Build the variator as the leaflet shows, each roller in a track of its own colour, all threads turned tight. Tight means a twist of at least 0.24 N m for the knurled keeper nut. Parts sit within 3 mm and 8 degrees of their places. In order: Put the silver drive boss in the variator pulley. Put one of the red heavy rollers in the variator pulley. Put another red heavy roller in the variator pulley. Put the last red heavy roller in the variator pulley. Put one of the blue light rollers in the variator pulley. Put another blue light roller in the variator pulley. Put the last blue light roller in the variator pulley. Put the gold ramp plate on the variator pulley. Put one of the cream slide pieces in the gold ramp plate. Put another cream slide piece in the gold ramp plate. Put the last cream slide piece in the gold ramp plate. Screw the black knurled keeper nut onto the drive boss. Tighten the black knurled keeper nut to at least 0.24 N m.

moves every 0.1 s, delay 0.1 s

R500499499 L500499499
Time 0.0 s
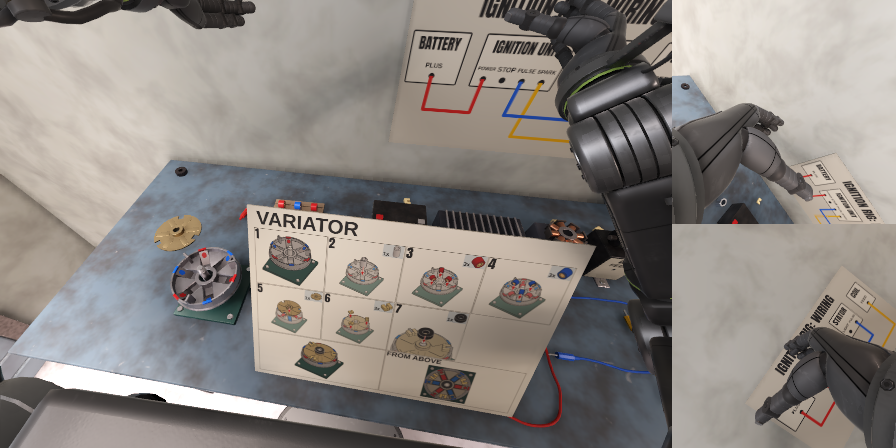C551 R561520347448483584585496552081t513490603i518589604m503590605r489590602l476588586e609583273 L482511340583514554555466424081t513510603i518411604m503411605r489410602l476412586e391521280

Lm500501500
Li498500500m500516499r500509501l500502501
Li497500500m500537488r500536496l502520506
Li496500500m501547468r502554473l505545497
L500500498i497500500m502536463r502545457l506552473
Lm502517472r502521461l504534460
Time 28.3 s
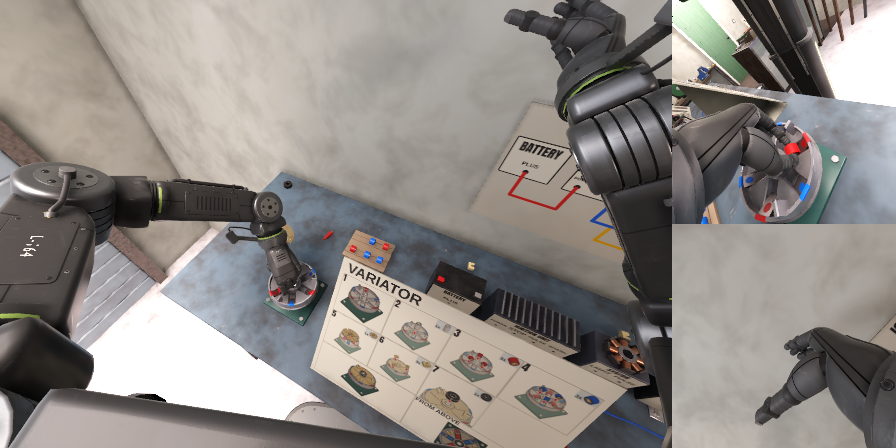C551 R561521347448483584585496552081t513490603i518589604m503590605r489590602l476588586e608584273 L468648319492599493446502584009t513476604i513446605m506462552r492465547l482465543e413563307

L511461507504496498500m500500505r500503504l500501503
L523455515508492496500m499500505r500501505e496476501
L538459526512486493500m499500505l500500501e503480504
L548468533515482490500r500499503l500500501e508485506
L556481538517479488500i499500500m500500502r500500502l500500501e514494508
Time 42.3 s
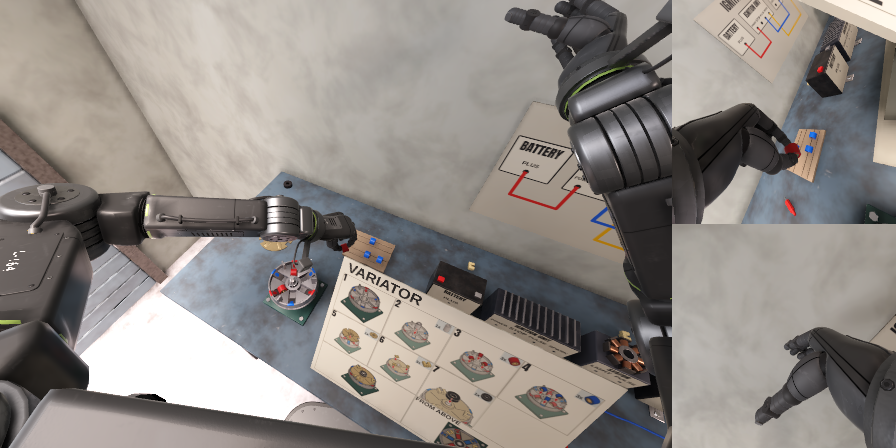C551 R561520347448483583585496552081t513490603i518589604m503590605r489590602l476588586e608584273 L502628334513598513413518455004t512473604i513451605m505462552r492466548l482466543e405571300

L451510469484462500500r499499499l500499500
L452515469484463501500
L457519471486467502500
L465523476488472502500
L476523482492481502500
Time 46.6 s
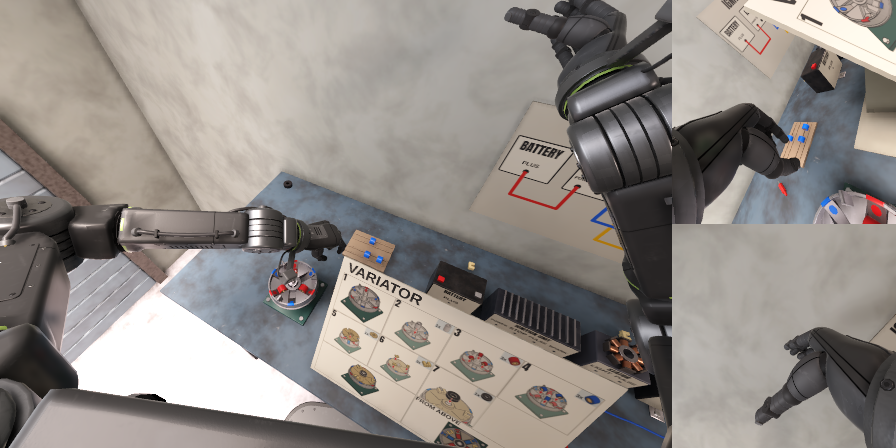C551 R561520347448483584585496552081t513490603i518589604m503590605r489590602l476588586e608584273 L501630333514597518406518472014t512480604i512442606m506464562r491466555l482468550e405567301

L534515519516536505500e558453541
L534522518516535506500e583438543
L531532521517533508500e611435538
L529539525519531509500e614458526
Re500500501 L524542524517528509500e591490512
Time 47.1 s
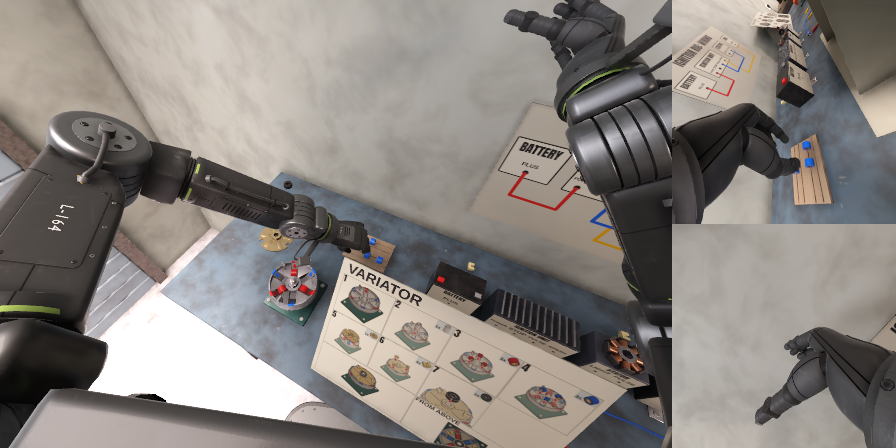C551 R561521347448483584585496552081t513490603i518589604m503590605r489590602l476588586e608584273 L515639339517594530402513517014t512480604i512442606m506464562r491466555l482468550e428552314

Re499500501 L520539518512523508500e562517504
L513532511507515506500e538524500
L507524506e521523499
L502514503
L501507501501501500500
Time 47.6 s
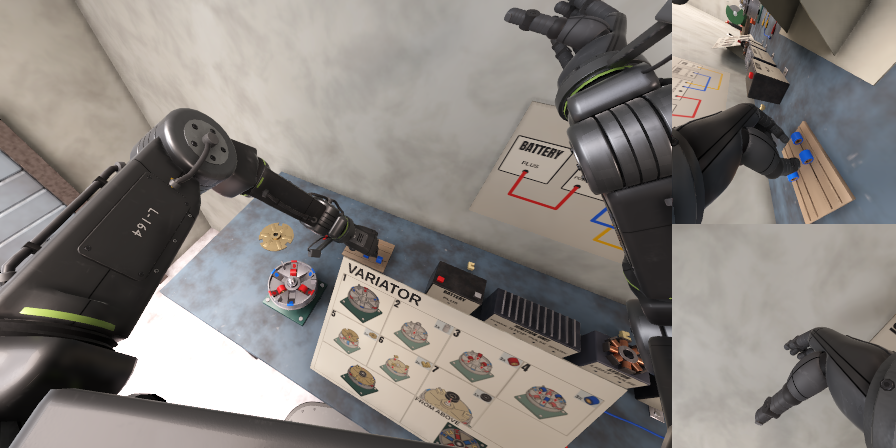C551 R560520347448483584585496552081t513490603i518589604m503590605r489590602l476588586e608584273 L521652347518591538409500542014t512480604i512442606m506464562r491466555l482468550e454553317

hold
hold
hold
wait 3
L498499499
hold
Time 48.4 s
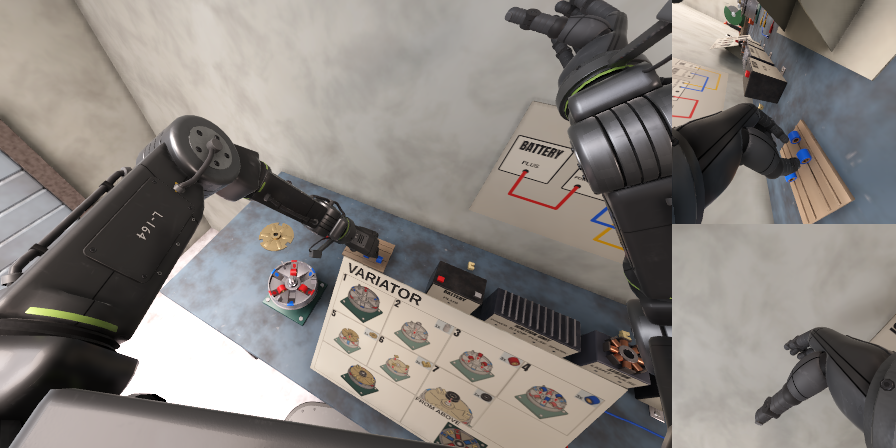C551 R561520347448483584585496552081t513490603i518589604m503590605r489590602l476588586e608584273 L521653347518591538409500542014t512480604i512442606m506464562r491466555l482468550e453554317

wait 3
Le498504500
Le492509500
Le486511499
Le485514499
Le486515499
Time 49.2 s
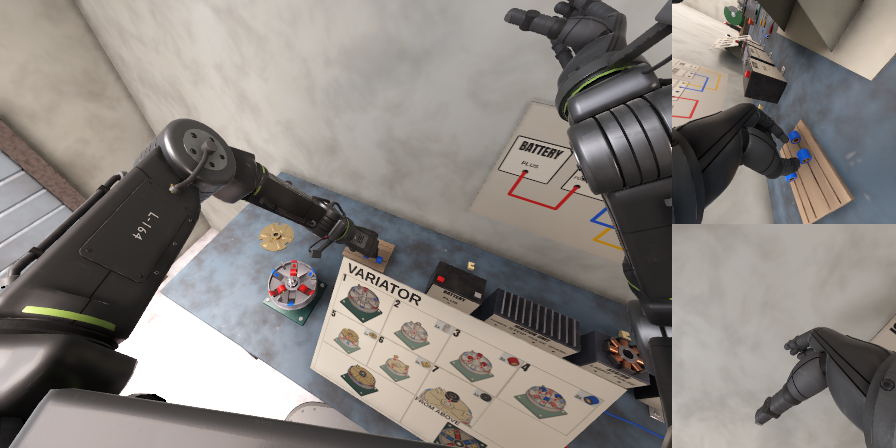C551 R560521347448483584585496552081t513490603i518589604m503590605r489590602l476588586e608584273 L521653347518591538409500542014t512480604i512442606m506464562r491466555l482468550e450557317

L499499499e486514498
Le487515498
Le486515497
Le488516497
Le487517496
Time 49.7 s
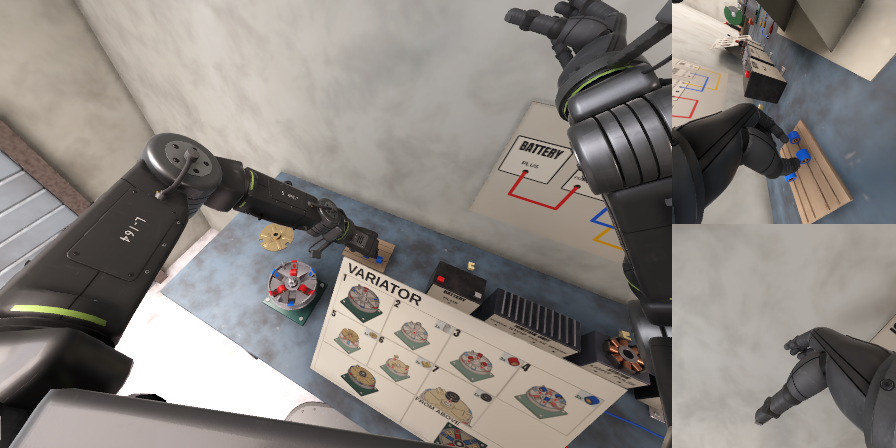C551 R561521347448483584585496552081t513490603i518589604m503590605r489590602l476588586e608584273 L521653347518591538409500542014t512480604i512442606m506464562r491466555l482468550e445561317

Le486520495
Le484524493
Le483528491
Le483532489
Le484536486
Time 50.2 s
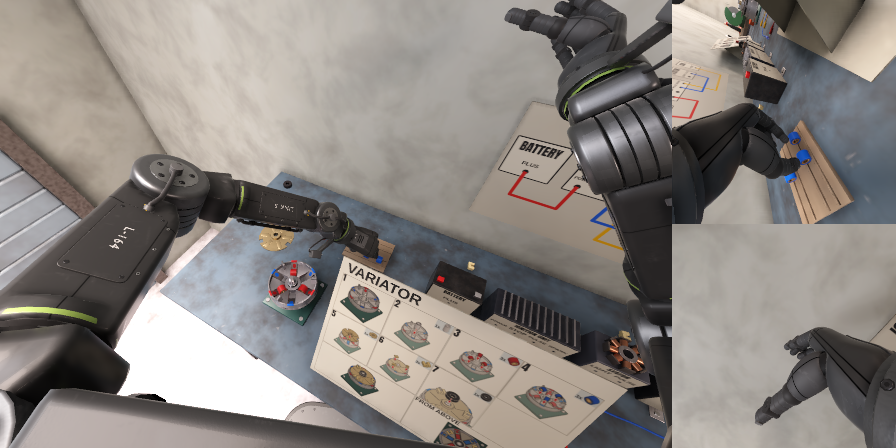C551 R561521347448483584585496552081t513490603i518589604m503590605r489590602l476588586e608584273 L521653347518591537409501543014t512480604i512442606m506464562r491466555l482468550e438571314

Le488530488
hold
hold
hold
hold
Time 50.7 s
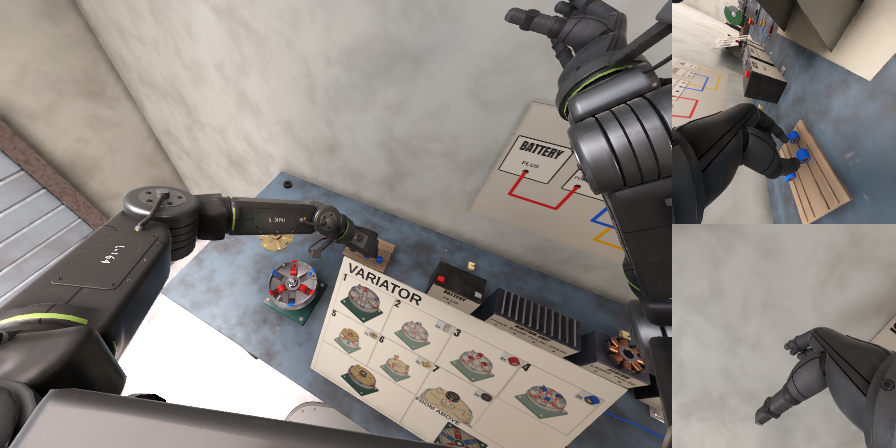C551 R561520347448483584585496552081t513490603i518589604m503590605r489590602l476588586e608584273 L521653347518591538409500542014t512480604i512442606m506464562r491466555l482468550e435578311

hold
L501507502501501500500
L502514504501502500500
L503518506
L503516506501502500500
L502512504
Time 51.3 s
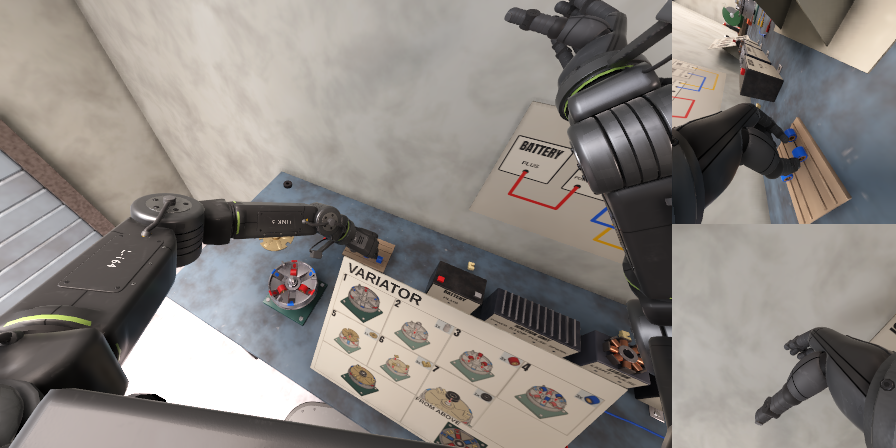C551 R561520347448483584585496552081t513490603i518589604m503590605r489590602l476588586e608584273 L522656349518591538410500544014t512480604i512442606m506464562r491466555l482468550e437581310

L502508502
hold
hold
hold
hold
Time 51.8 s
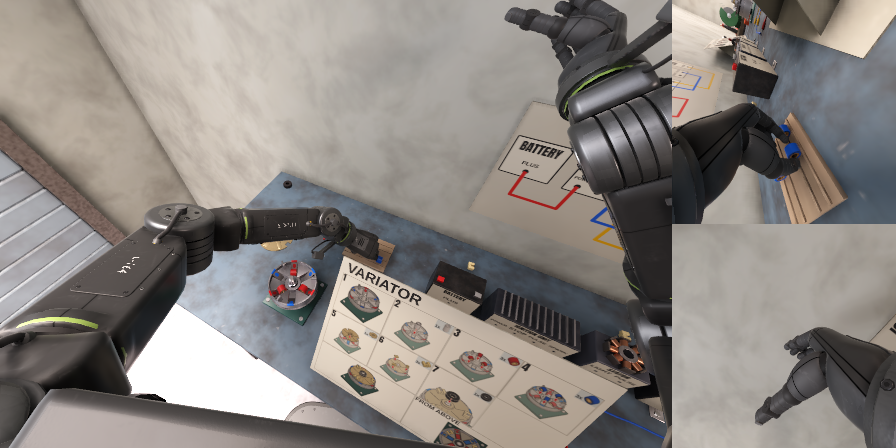C551 R561520347448483584585496552081t513490603i518589604m503590605r489590602l476588586e608584273 L522660350519590538410500545014t512480604i512442606m506464562r491466555l482468550e440585309

L500500500t500495500i500506500
L500501500
Lt500495500i501507500
L499501499500500499500t500496500i501507500
L499500499t500496500i501507500
L498497499t500499500i500503499
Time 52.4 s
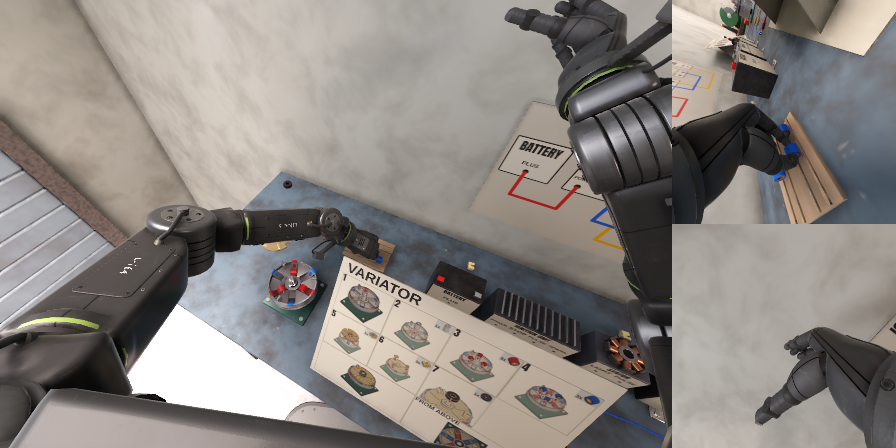C551 R561520347448483584585496552081t513490603i518589604m503590605r489590602l476588586e608584273 L522660350519590538410500545005t512475605i513450607m506464562r491466555l482468550e440585308

L497485498500501500500t501494498i501507497m500499499r500500499
L494469497499502501500t501489496i502511495m500500498r500500497l501500498
L486450492498505502500t501487496i502512496m500500497
L477436487497508504500i502511496
L466431481496512505500t501487496i502512496m500500497r500500498l501500498
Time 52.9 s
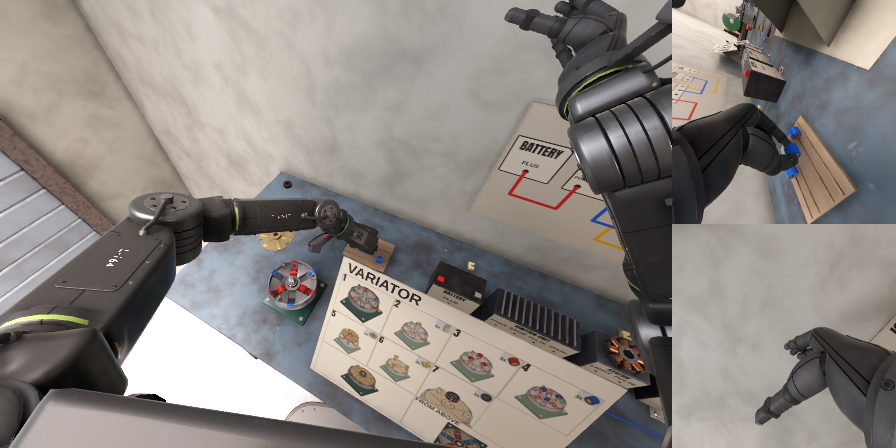C551 R561521347448483584585496552081t513490603i518589604m503590605r489590602l476588586e608584273 L519648348519591536412499548004t512474604i513451606m506464560r492466553l482468548e433576311

L456433476495516506500m500500497r500500498
L445448470493520507500r500500498l501500498
L437465465492524508500m500500497r500500498l500500498
L431486462490526508500
L430503461490527507500t502488497m500500497r500500498l500500498
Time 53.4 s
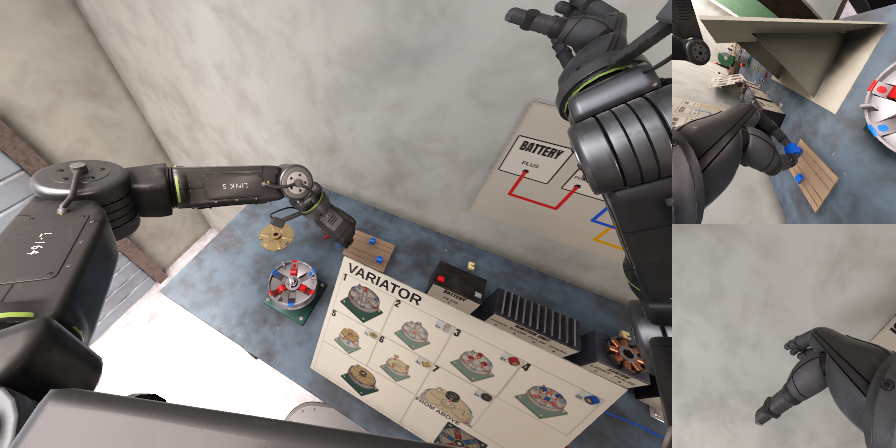C551 R561520347448483583585496552081t513490603i518589604m503590605r489590602l476588586e608584273 L499630337519595524428496569004t512474604i513451606m506464555r492466550l482467545e415564308

L439518466491524505500
L451526473493519504500
L469527482495512503500t502488496m500499499r500499499l500499499
L483522490497507502500
L493514494
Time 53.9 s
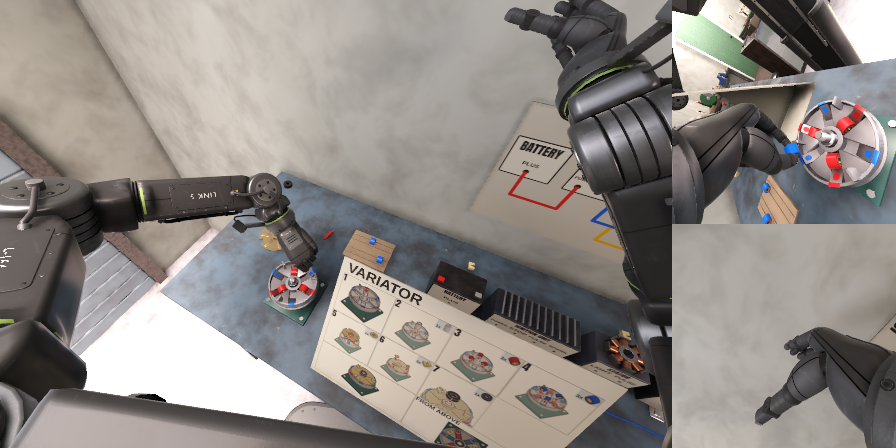C551 R561520347448483584585496552081t513490603i518589604m503590605r489590602l476588586e608584273 L481638327518598512447500585004t513473604i513451606m506463553r492466548l482467544e408567303

hold
Lr500499499l500499500
hold
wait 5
L501500499
hold
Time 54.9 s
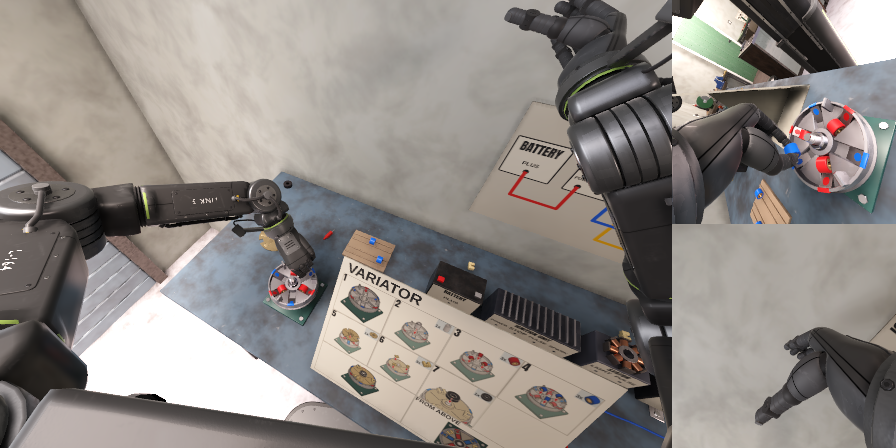C551 R561520347448483584585496552081t513490603i518589604m503590605r489590602l476588586e608584273 L480640326518598511448500585004t513473604i513451606m506463553r492465548l482466543e408568303

hold
hold
L500507500499498499500
L500514500498497499500
L500518499498497499500
L500518499
